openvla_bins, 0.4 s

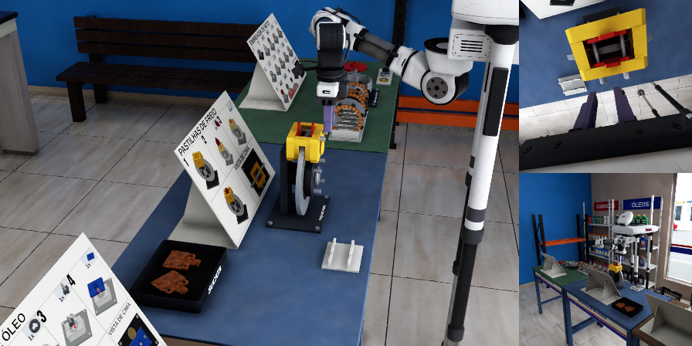R 175 -124 1643, 3 89 46, 23 -45 86, 28. Base. Camera 943, -2 -88 -47

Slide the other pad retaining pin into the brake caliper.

146 96 106 129 128 127 186 128 128 128
